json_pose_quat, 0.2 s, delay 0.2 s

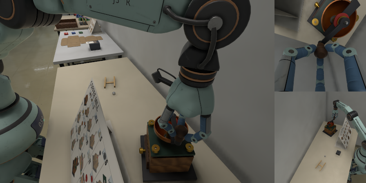R 502 -428 1024, 1 3 -100, 99 -17 1, 25, tips 0 -19 145, 18 11 146, -19 11 145. Base. Camera 319 -600 1303, 30 76 -57, 93 -37 -1
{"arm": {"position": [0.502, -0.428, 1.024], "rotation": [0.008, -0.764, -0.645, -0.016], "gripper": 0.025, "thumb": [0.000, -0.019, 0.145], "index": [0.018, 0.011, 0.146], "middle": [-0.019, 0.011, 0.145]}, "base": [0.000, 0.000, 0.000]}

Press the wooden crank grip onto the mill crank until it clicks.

{"arm": {"position": [0.502, -0.428, 1.014], "rotation": [0.008, -0.764, -0.645, -0.018], "gripper": 0.036, "thumb": [0.000, 0.020, 0.117], "index": [-0.026, -0.015, 0.099], "middle": [0.025, -0.014, 0.100]}}
